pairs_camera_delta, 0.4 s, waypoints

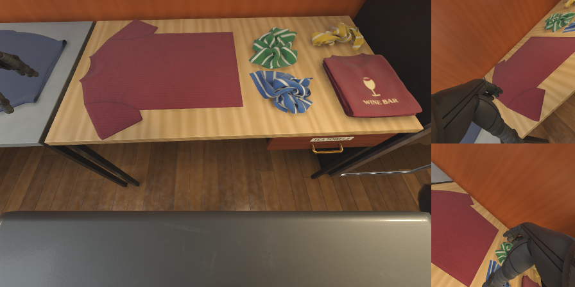R -4 -346 319, 0 45 89, 0 -89 45, 81, tips 13 -10 103, 18 89 104, 3 90 105, -11 90 102, -24 88 86. L -406 -112 374, 0 45 89, 0 89 -45, 81, tips 13 10 103, 18 -89 104, 3 -90 105, -11 -90 102, -24 -88 86. Base. Head 0 63. Camera 1363, 0 -45 -89

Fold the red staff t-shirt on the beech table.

R: position x=+1 y=+0 z=+0 rotation rx=+0.0 ry=-0.1 rz=+0.0 | L: position x=+1 y=+0 z=+0 rotation rx=+0.0 ry=-0.1 rz=+0.0 | base forward=+8 left=+74 turn_left=+1.2
